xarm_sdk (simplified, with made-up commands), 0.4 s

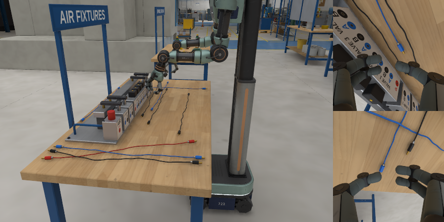R 423 -367 92, 27 -5 -96, 90 37 23, 24, tips 0 -21 130, 12 20 131, -12 20 131. L 481 203 101, 32 -5 -94, -72 63 -28, 23, tips 0 21 129, 12 -20 131, -12 -20 131. Base. Camera 249 1737 584, 9 -93 -37, -100 -9 -1
right.set_servo_cartesian([422.5, -367.3, 91.9, 166.6, 8.2, 110.3])
right.set_gripper_position(161)
right.move_thumb(0.0, -20.9, 129.7)
right.move_index(11.5, 20.2, 130.7)
right.move_middle(-11.5, 20.2, 130.7)
left.set_servo_cartesian([481.4, 203.5, 101.3, -163.4, 9.6, -128.3])
left.set_gripper_position(156)
left.move_thumb(0.0, 20.7, 129.5)
left.move_index(11.5, -19.6, 130.5)
left.move_middle(-11.5, -19.6, 130.5)
base.move(0.0, 0.0, 0.0)

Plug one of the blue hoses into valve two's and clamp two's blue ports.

right.set_servo_cartesian([434.1, -401.8, 65.5, 176.4, 0.5, 91.6])
right.set_gripper_position(163)
right.move_thumb(0.0, -21.1, 129.8)
right.move_index(11.5, 20.4, 130.8)
right.move_middle(-11.5, 20.4, 130.8)
left.set_servo_cartesian([483.3, 207.9, 77.1, -172.2, 1.3, -109.1])
left.set_gripper_position(158)
left.move_thumb(0.0, 20.9, 129.6)
left.move_index(11.5, -20.5, 130.8)
left.move_middle(-11.5, -20.5, 130.8)
base.move(0.0, -0.2, 0.0)
